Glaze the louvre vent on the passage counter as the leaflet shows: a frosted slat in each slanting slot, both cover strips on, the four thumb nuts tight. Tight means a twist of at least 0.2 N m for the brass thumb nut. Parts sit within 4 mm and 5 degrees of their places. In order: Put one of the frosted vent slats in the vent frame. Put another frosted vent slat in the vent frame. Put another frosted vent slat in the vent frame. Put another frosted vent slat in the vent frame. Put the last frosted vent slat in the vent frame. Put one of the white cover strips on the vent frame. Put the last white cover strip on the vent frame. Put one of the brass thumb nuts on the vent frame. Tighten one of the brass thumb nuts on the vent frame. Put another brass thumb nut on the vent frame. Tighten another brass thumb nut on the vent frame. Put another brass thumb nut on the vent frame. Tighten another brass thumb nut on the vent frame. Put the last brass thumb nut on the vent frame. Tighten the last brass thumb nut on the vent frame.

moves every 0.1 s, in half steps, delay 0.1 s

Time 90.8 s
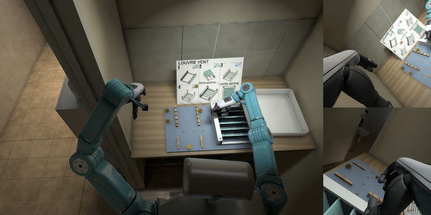C556 R573772419474593474404472495023t516521606i517573608m506544574e611738367 L473676373500600500475500403096t515512623i521394624m504394625e429681318

L500504468498528499500
L498506464500530500500
L500506468500528500500
L501504481500516500500
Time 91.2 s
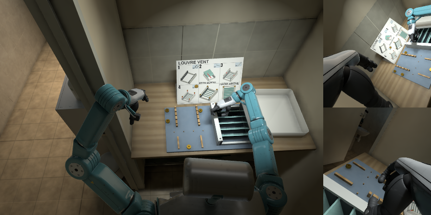C556 R573772419474593474404472495023t516521606i517573608m506544574e611737367 L473677366500600501455500411096t515512623i521394624m504394625e425684317

hold
hold
L500500500498500499500
hold
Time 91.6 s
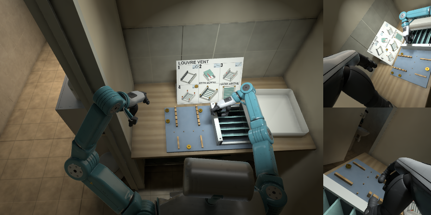C556 R573772419474593474404472495023t516521606i517573608m506544574e611737367 L473677365500600500453500412096t515512623i521394624m504394625e425684317

hold
R503500500 B500500501
R508500499 B500500503
R514500498500502500500 B500501505
R518500495500504500500 B500501507
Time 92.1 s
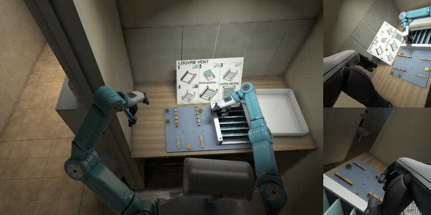C556 R574772419474593474404472494023t516521606i517573608m506544574e611738367 L472677365500600500454500411096t515512623i521394624m504394625e424684316

R523500494500504500500 B501501509
R529500493500504500500 B501502511
R532502493499506502500 B501502513
R536500491500506500500 B500502514
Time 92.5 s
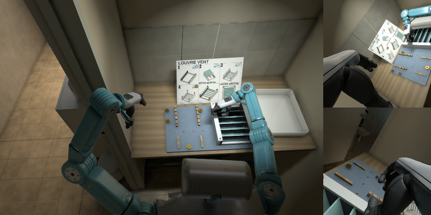C556 R574772419474593474404472495023t516521606i517573608m506544574e614742367 L469677363500600500456500410096t515512623i521394624m504394625e422684312

R541500490500506500500 B500502516
R546500490500506500500 B501502517
R547500489500508500500 B501502519
R550500488500508500500 B501503520
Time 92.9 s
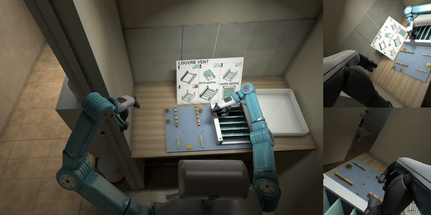C556 R574772419474593475404472494023t516521606i517573608m506544574e616745368 L463677359500600500461500408096t515512623i521394624m504394625e419684306

R554500486499508502500 B501503521
R555500487499510502500 B501503522
R558502487500510500500 B501503523
R559500485500510500500 L500500500 B501503523
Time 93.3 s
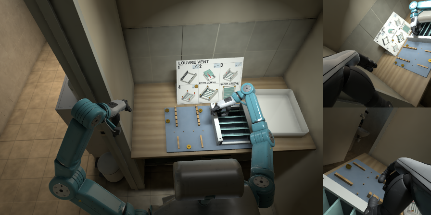C556 R573772419474593475404471495023t516521606i517573608m506544574e617748368 L456677355500600500466500406096t515512623i521394624m504394625e416684300

R559500485500510500500 B501503523
R561500486500510500500e552500475 B501503523
R561500486500508500500 B501503523
R559500485500508500500 B501503523
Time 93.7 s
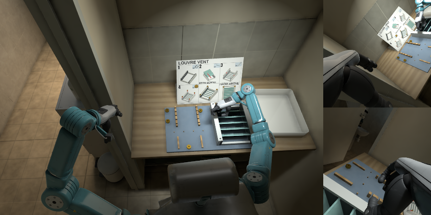C556 R574772419474593475404472495023t516521606i517573608m506544574e619749369 L448677348500600500474500403096t515512623i521394624m504394625e411684289

R556500486500510500500 B501503523
R555500487498510499500 B501503523
R555500487498508499500 B501503522
R554500489500508500500 B501502520
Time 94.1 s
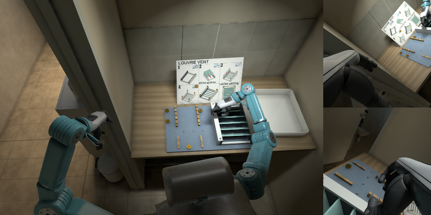C556 R573772419474593475404472495023t516521606i517573608m506544574e619750369 L441677342500600500480500402096t515512623i521394624m504394625e409684282

R550500488500508500500 B501502519
R547502489500508500500 B501502518
R544500489500506500500 B501503517
R540500491500506500500 B501502516
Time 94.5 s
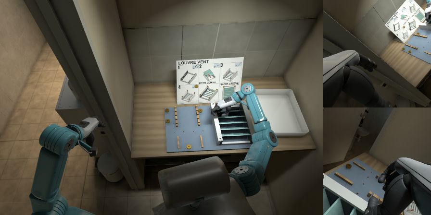C556 R574772419474593475404472495023t516521606i517573608m506544574e620748368 L435677336500600500487500401096t515512623i521394624m504394625e406684273

R535500492500506500500 B501502514
R531500495500506500500 B500502512
R526500494 B500501510
R521500495500502500500 B501501508
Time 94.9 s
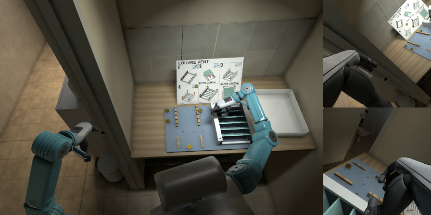C556 R573772419474593475404472495023t516521606i517573608m506544574e620747368 L431677331500600500491500400096t515512623i521394624m504394625e405684268

R517500497 B501501506
R511500498500502500500 B500501505
hold
hold
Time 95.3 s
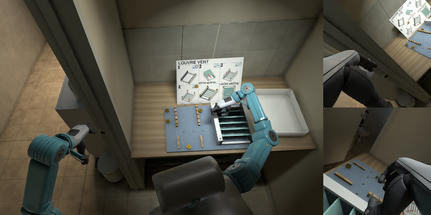C556 R573772419474593475404472494023t516521606i517573608m506544574e620746368 L429677330500600500493500400096t515512623i521394624m504394625e405684266

hold
hold
hold
hold
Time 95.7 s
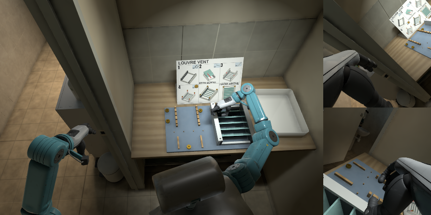C556 R573772419474593475404472494023t516521606i517573608m506544574e620746368 L430677330500600500492500400096t515512623i521394624m504394625e405684266

Rt501500501i500501502m500500501
Rt501495509i499508511m499501512
Rt503484516i501520517m498509532
Rt500474516i503526514m498538547
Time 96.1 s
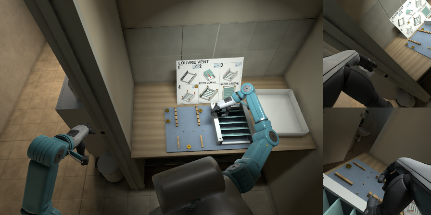C556 R573772419474593475404472494028t517518611i516578615m506543581e620746368 L430677330500600500492500400096t515512623i521394624m504394625e405684266

Rt499474508i504520506m498559538
Ri504510501m500554520
Rt498492499i503506499m501527503
Rt498496499m500511499
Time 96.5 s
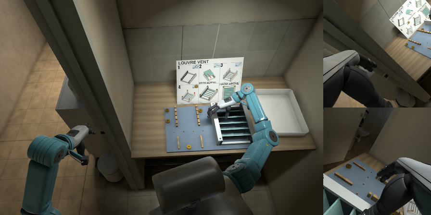C556 R573772419474593475404472494096t516490623i521604625m504602626e620746368 L430677330500600500492500400096t515512623i521394624m504394625e405684266

hold
hold
Rt500499500
hold
Rt500504501i500499500m500498500
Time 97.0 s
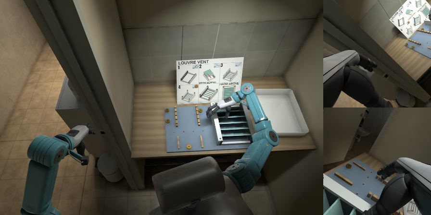C556 R573772419474593475404472494096t515488623i521606624m504606625e620746368 L430677330500600500492500400096t515512623i521394624m504394625e405684266

R483500500501500498500t500513501i500494501m500493500
R459500503503500495500t500512501i500488501m500487500
R429500507507502493500t500513500i500485500m500487500
R407498511510502490500t500513500i500488500m500487500
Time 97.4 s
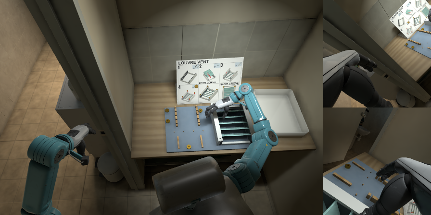C556 R570772419476594476404473494087t515498624i521599625m504599625e619747369 L430677330500600500492500400096t515512623i521394624m504394625e405684266

R393498510510502490500t500513500i500488500m500488500
R385498510512504489500t500514500i500487500m500488500
R383500511512504489500t500513500i500487500m500488500
R383498511512502489500t500510500i500489500m500488500
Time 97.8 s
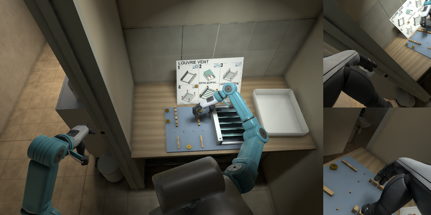C556 R548772422483597483402482494056t515512624i521583625m504584625e609750375 L430677330500600500493500400096t515512623i521394624m504394625e405684266

R383498511512502489500t500501500i500499500m500499500
R383500511512504489500t500497500i500499500m500499500
R385508510512504489500t500502500i500498500m500497500
R388518510512502489500t500503500m500497500
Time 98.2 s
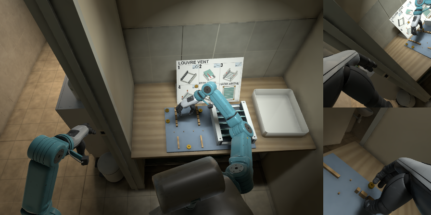C556 R523772425492599492401491494042t515519624i521575625m504576625e592751382 L430677330500600500493500400096t515512623i521394624m504394625e405684266

R408540509509502491500t501500500i500499500m500499500
R434560507507502493500t500501500i500499500m501500500
R459564503t500505500i500497500m500498500
R476554503504500498500t500502500i500499500
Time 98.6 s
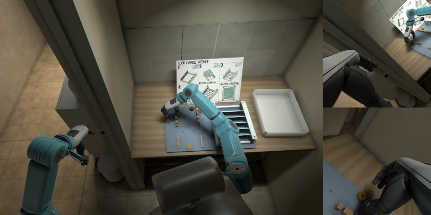C556 R503781428500600499400500495038t515520624i521572625m504574625e574753384 L430677330500600500493500400096t515512623i521394624m504394625e405684266

R487542501t500504500i500497500
R494536501t500499500i500501500
R498524499
R500510500
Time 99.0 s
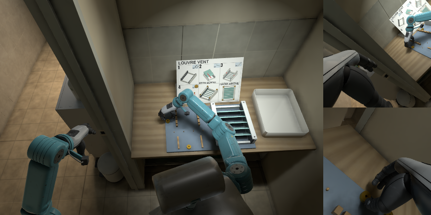C556 R500789428500600500400500495032t515524624i521570625m504571625e573755383 L430677330500600500492500400096t515512623i521394624m504394625e405684266

hold
hold
R502514501
R504526501
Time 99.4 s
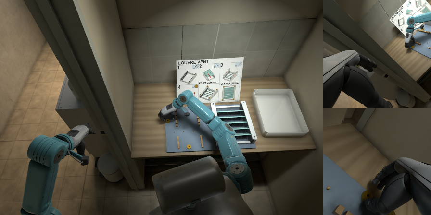C556 R500791428500600500400500496034t515522624i521571625m504571625e573756383 L430677330500600500492500400096t515512623i521394624m504394625e405684266

R503530500
R502526501
R500516500
hold
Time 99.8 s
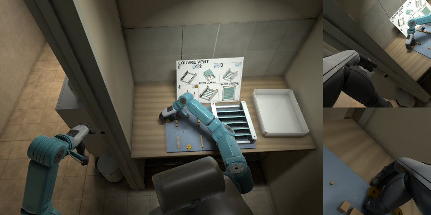C556 R501797428500600500400500496034t515522624i521571625m504571625e573758382 L430677330500600500492500400096t515512623i521394624m504394625e405684266

hold
Rt500503500i500497500m500498500
Rt500505500i500495500m500495500
hold
Rt500505500i500495500m500495500
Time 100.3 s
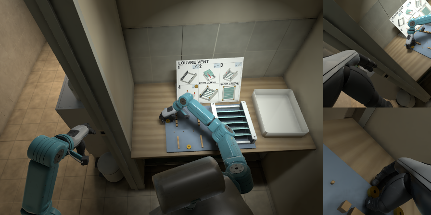C556 R501797428500600500400500495028t515526624i521568625m504568625e573758382 L430677330500600500492500400096t515512623i521394624m504394625e405684266

Rt500504500i500495500m500495500
Rt500504500i500495500m500495500
Rt500499500i500499500m500495500
Rt500504499i500498499m500500499
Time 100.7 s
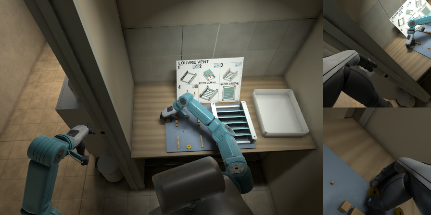C556 R501797428500600500400500495021t515528625i521564626m504563626e573758382 L430677330500600500492500400096t515512623i521394624m504394625e405684266

Rt501509497i499495498m500499498
Rm500500499
Rm500498500
R500500500
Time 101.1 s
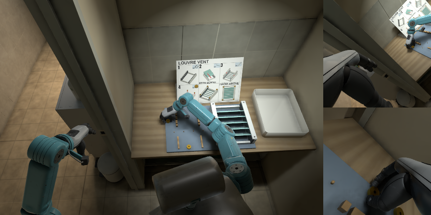C556 R501797428500600500400500496019t516530624i521564625m504564625e573758382 L430677330500600500492500400096t515512623i521394624m504394625e405684266

Rt500507499i500494499m501497499
hold
Rt500508498
R502496501i500494498m500497499
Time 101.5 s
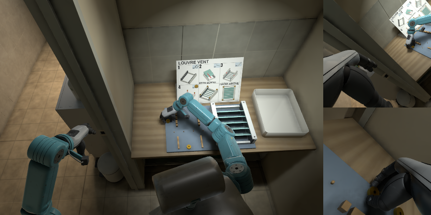C556 R501797428500600500400500496019t516530624i521564626m504564625e573758382 L430677330500600500492500400096t515512623i521394624m504394625e405684266

R510478502t500509497
R521454508
R532432510e527468514
R538418512t500509498
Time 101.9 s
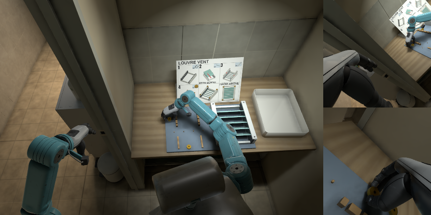C556 R505788429500600500400500496019t515530624i521563625m504564625e576755383 L430677330500600500492500400096t515512623i521394624m504394625e405684266

R545416512t500510498
R553420515
R566436521i499494498
R579450526t501510497i499493498
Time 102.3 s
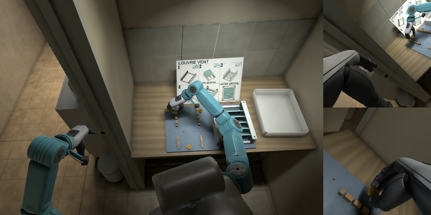C556 R514773432500600500400500495019t515530624i521563625m504564625e581749385 L430677330500600500492500400096t515512623i521394624m504394625e405684266

R597474529m500496498
R611488533t501511497
R617498535
R616500537
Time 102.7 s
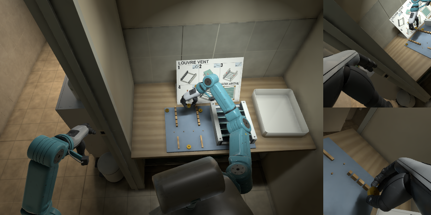C556 R539768439500600500400500496019t515530624i521563625m504564625e593743384 L430677330500600500492500400096t515512623i521394624m504394625e405684266

R614500536
R612500535
R599500530
R582500526
